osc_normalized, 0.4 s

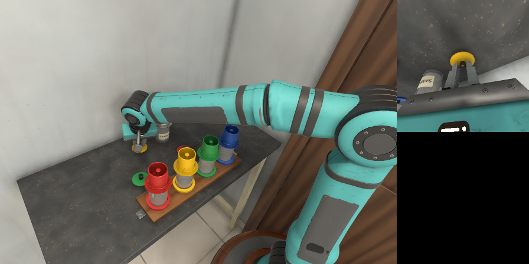R 635 315 29, 34 -6 -94, 17 99 0, 18. Camera 32 492 613, 62 -46 -63, -51 -85 12

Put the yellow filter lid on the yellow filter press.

[-0.001, 0.000, 0.105, 0.000, 0.000, 0.000, 0.99]
